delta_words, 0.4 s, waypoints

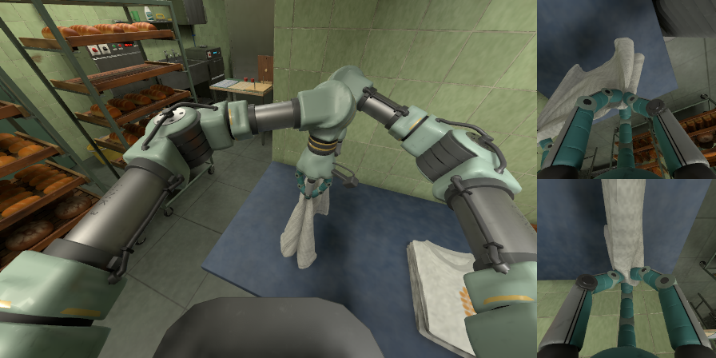R 194 364 524, 3 99 15, -61 -11 79, 4, tips 0 -10 146, 11 6 147, -6 4 148. L 111 364 336, -2 100 1, -39 0 -92, 4, tips 0 1 147, 11 -9 147, -12 -9 146. Base. Head 0 42. Camera 741, 0 67 74, 100 0 0

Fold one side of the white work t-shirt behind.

R left 27 up 1 near 11 tipaway 1 tipleft 1 open 37t500530478i464480467m539477460 L left 27 up 1 near 11 tipright 2 open 37t500468475i463523466m535522468 B500500500
